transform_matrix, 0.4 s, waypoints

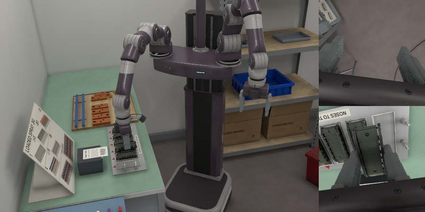R 553 -156 107, -2 0 -100, 81 59 -1, 41. L 375 385 292, 0 0 -100, 0 100 0, 94. Base. Camera 1686 585 1031, -79 -39 -48, -42 91 -5
right matrix: -0.589 0.808 -0.016 0.553 0.808 0.589 -0.003 -0.156 0.007 -0.015 -1.000 0.107; gripper: 0.041
left matrix: -1.000 0.000 -0.001 0.375 0.000 1.000 0.000 0.385 0.001 0.000 -1.000 0.292; gripper: 0.094
base: 0.000 0.000 0.000

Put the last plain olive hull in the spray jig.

right matrix: -0.589 0.808 -0.001 0.581 0.808 0.589 0.007 -0.140 0.006 0.004 -1.000 0.050; gripper: 0.032
left matrix: -1.000 0.000 -0.001 0.375 0.000 1.000 0.000 0.383 0.001 0.000 -1.000 0.293
